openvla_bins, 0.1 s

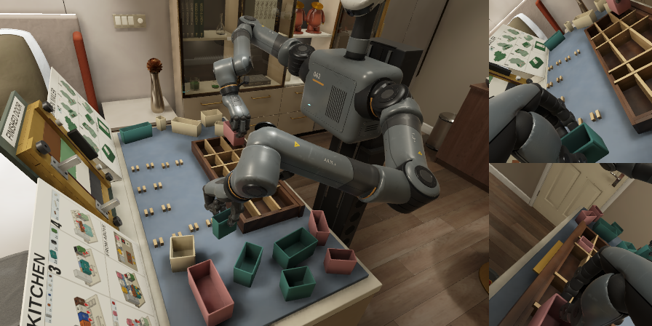R -17 -109 1056, -8 81 58, 49 54 -69, 0, tips 16 39 123, 24 54 124, 6 53 124, -14 42 56. L -45 122 690, -7 82 57, 64 47 -60, 26, tips 16 -24 123, 25 -66 125, 6 -67 125, -13 -42 59. Base. Camera 632, 7 -82 -56

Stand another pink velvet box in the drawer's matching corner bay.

128 132 131 128 128 128 0 128 128 128 128 128 128 128 128 128 128 128 128 128 128 128 128 128 128 29 128 128 128 128 128 128 128 128 128 128 128 128 128 128 128
